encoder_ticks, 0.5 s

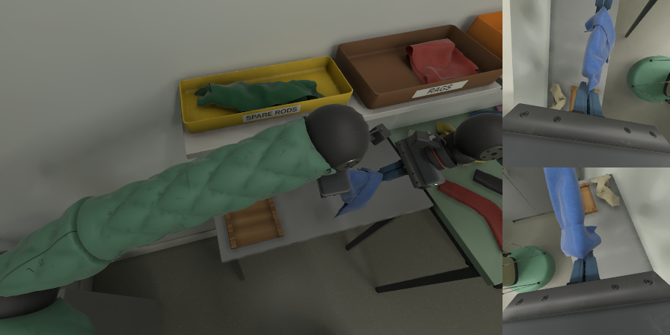R joints 84 60 -70 127 101 -66 -22, 633 -142 228, 16 59 -79, 99 -7 15, 2. L joints 101 39 -76 122 97 -86 -11, 629 16 307, 21 -27 -94, -97 7 -23, 2. Torso joints 505. Base. Camera 417 211 748, 52 -9 -85, -21 -98 -3
3001,2734,1257,3496,3199,1295,1794,2,3194,2490,1183,3432,3151,1068,1925,2,505,0,0,2048

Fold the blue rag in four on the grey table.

3093,2695,1238,3498,3146,1125,1852,0,3191,2487,1164,3452,3108,1069,2016,0,505,0,0,2048
